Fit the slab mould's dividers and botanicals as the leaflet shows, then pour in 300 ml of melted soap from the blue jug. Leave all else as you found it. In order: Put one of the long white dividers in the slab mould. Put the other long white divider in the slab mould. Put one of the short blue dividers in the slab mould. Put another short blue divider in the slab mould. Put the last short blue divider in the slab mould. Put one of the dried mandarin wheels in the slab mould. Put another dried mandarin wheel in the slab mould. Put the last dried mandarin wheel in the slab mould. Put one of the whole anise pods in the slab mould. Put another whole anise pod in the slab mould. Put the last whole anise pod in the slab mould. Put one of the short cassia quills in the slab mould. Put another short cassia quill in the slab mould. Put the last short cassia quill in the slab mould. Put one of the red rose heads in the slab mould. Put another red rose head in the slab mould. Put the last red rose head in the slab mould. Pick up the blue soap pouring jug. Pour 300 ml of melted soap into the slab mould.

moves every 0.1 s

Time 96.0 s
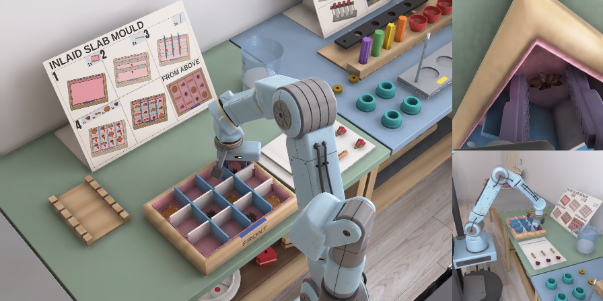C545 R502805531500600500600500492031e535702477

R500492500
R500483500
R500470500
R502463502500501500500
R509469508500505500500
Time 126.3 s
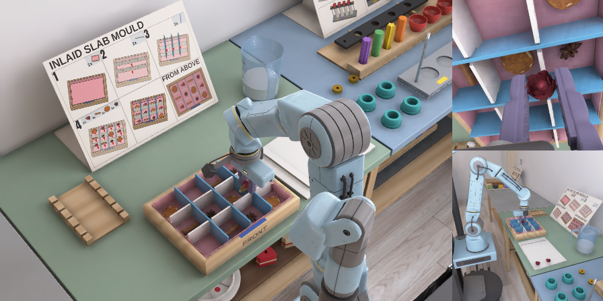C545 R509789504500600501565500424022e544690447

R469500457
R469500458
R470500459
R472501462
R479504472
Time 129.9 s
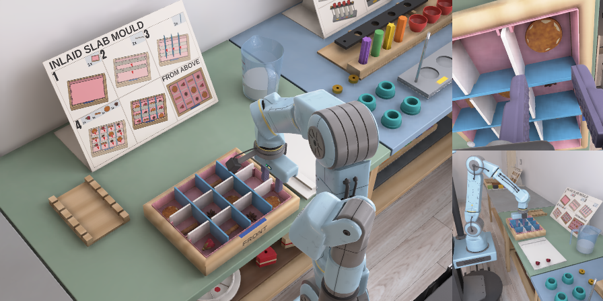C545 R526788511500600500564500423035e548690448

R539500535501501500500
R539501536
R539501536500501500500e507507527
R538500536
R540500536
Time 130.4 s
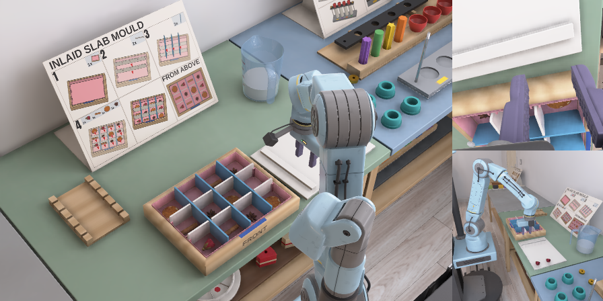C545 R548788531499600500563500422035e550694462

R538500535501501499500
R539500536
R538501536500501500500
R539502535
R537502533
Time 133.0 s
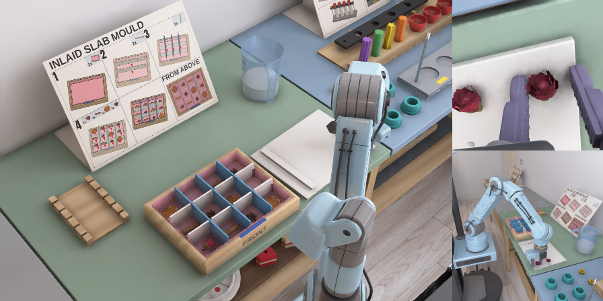C545 R588807559500600500565500424029e564712494

hold
hold
hold
hold
R500490500500500500495
R499479499
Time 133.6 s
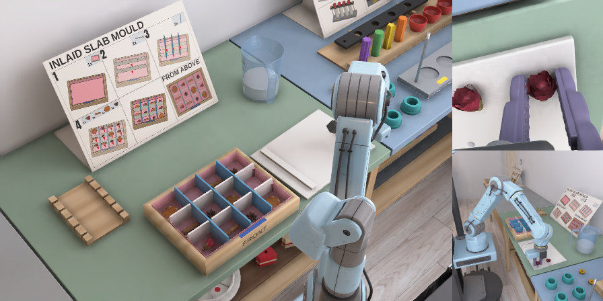C545 R588805559500600500565500424022e564711493

R493465497e497487483
R484459494
R470467486
R457483481
R451494479
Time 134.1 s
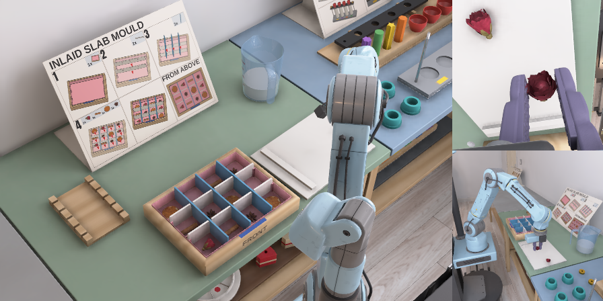C545 R575789554500600500565500424022e558703482

R449498479
R449500479
R449500479
R448500479
R450500479
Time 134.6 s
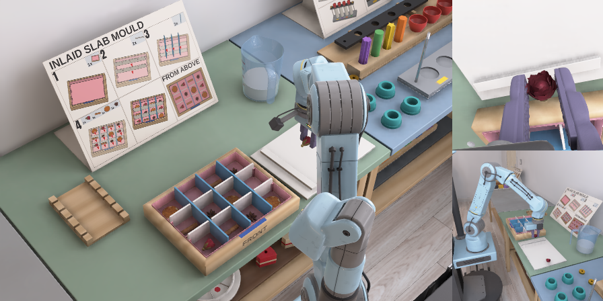C545 R547789542500600500565500424022e548697471

R449500478
R450500479
R448501479
R448500479
R450500479
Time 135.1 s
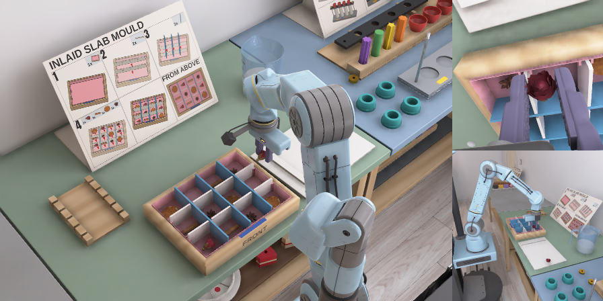C545 R519789530500600500565500424022e541695463

R449500478
R449500478
R449500479
R449500479
R453501480
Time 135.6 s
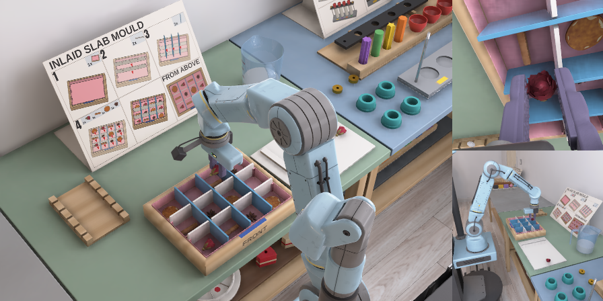C545 R491789518501600500564500424022e532696461

R465504485e489504503
R478507491
R491505497
hold
hold
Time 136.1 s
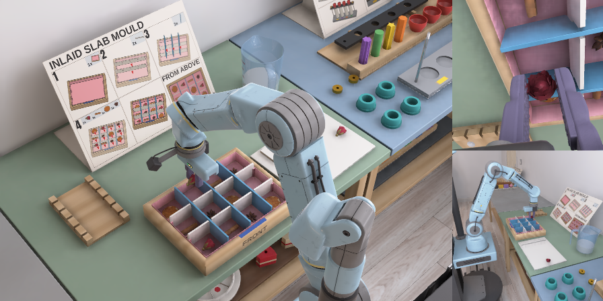C545 R480791513500600500565500424022e527698462

R500500500
R500501500
R500508500
R500517500
R500525500
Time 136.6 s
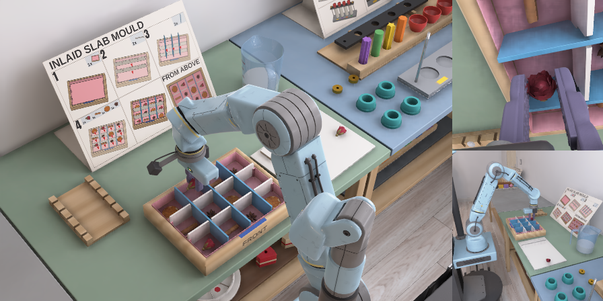C545 R480796513500600500565500424022e526698463

R501529500
R500523500
R500514499500499500510
R500506499500499500505
hold
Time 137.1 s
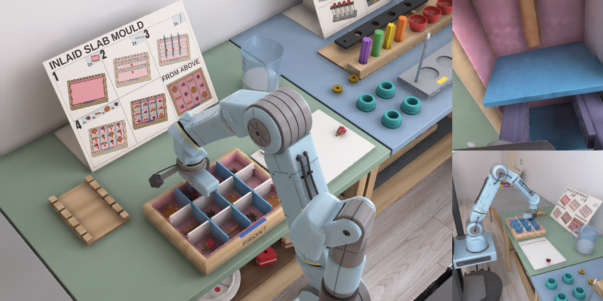C545 R480805513500600500565500424027e523701467

hold
hold
hold
R500492500
R500482500
R501469501
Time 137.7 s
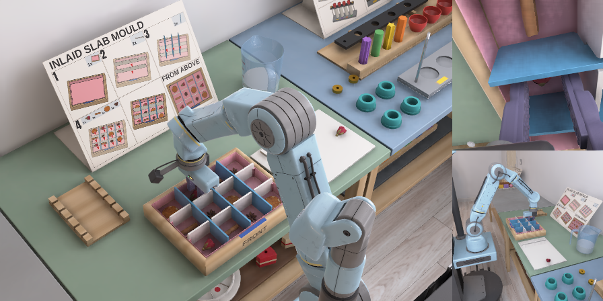C545 R480799513500600500565500424027e524700465

R503462503
R516468511500501500500
R530482520500502500508
R539493527500503500500
R542498529500503500500
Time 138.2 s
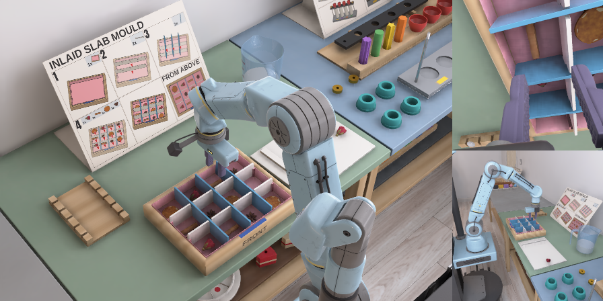C545 R491787521500600500563500423035e532696462

R543501530500503500500
R543501529500503500500
R542501528500503500500
R543501530500503500500
R542500529500502500500
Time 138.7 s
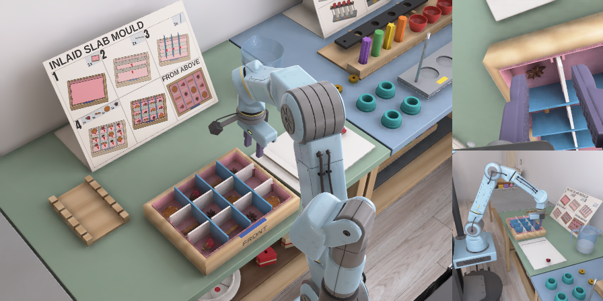C545 R517788539499600500559500419035e538698469

R543500529500503499500
R542500529501503499500
R541501529501503500500
R542501529500503500500e516509521
R543501529500502500500
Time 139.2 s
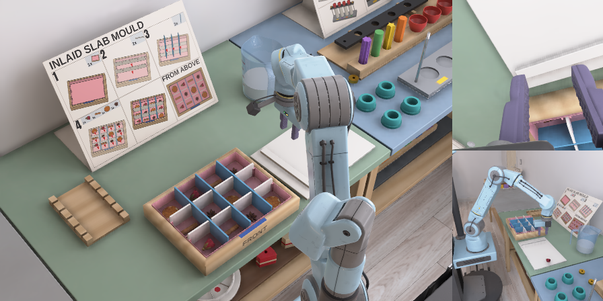C545 R540788555500600500554500416035e545702479

R543500529500502500500
R542500529500503500500
R542502529500503500500
R540503527501503500500
R529502520501503500500
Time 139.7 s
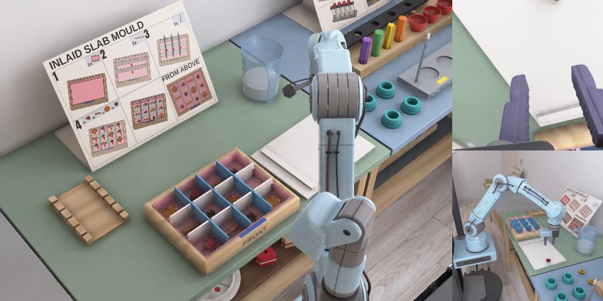C545 R563789570500600500550500413035e553710492

R519502513
R509501506
R503500502
hold
hold
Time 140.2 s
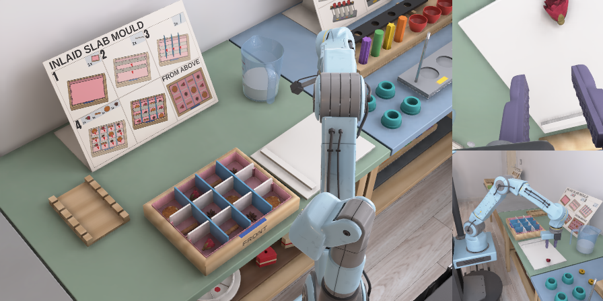C545 R566789573500600500549500413035e555712495

R503504500500498500500
R507509500500495500500
R514516499500491500500
R519521499500489499500
R518522499500489499500
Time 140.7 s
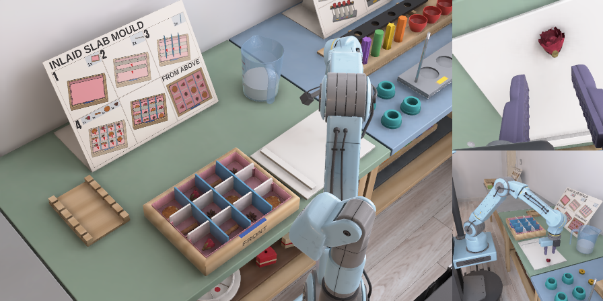C545 R573797572500600500561500421035e558714497

R513520499500491500500
R508519499500495500500
R505520499
R502515498
R503508497500500500500
